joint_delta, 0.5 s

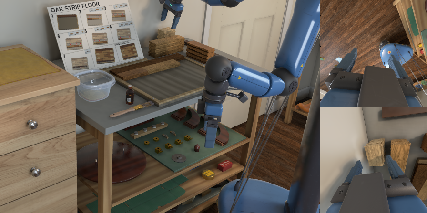R joints 43 43 52 0 -80 89, 563 -660 936, 20 -18 -96, -72 64 -27, 74. L joints 39 7 108 0 -115 -39, 381 456 918, 0 0 -100, 0 -100 0, 94. Torso joints 731. Base. Camera 500 1690 1626, 3 -89 -45, -100 -7 7

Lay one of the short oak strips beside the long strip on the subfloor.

R502505488500508499500 B500500500
